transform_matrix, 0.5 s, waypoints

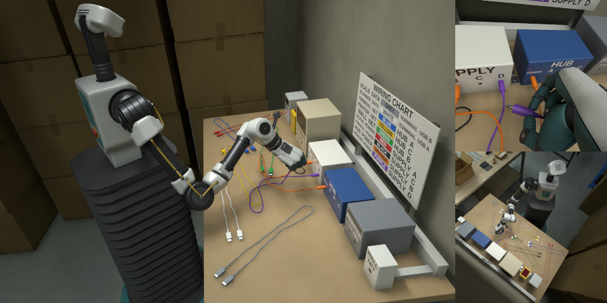R 482 -416 955, 30 19 -94, 41 -91 -6, 2, tips 17 34 106, 19 56 108, 7 45 63, -10 43 56, -22 42 51. Base. Camera -216 -1116 1658, 43 73 -53, 82 -56 -10
matrix: 0.862 0.413 0.295 0.482 0.369 -0.909 0.192 -0.416 0.348 -0.057 -0.936 0.955; gripper: 0.002; thumb: 0.017 0.034 0.106; index: 0.019 0.056 0.108; middle: 0.007 0.045 0.063; ring: -0.010 0.043 0.056; little: -0.022 0.042 0.051
base: 0.000 0.000 0.000

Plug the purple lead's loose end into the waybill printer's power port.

matrix: 0.917 -0.197 0.346 0.400 -0.230 -0.972 0.055 -0.584 0.326 -0.130 -0.936 0.918; gripper: 0.000; thumb: 0.018 0.040 0.104; index: 0.020 0.049 0.105; middle: 0.007 0.045 0.062; ring: -0.011 0.043 0.056; little: -0.021 0.041 0.051
